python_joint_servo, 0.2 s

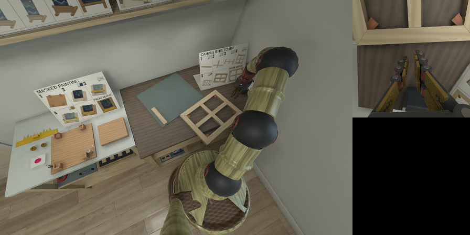R joints 38 36 28 71 0 45 26, 563 -421 72, 0 0 -100, 90 44 0, 12. Torso joints 259. Base. Camera 42 171 912, 46 -10 -88, -22 -98 0
arm.servo_j([0.670, 0.623, 0.486, 1.242, -0.001, 0.785, 0.447])
arm.gripper.move(0.012)
torso.move(0.259)
base.move(0.000, 0.000, 0.000)

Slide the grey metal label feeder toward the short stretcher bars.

arm.servo_j([0.687, 0.634, 0.433, 1.197, 0.026, 0.912, 0.499])
arm.gripper.move(0.052)
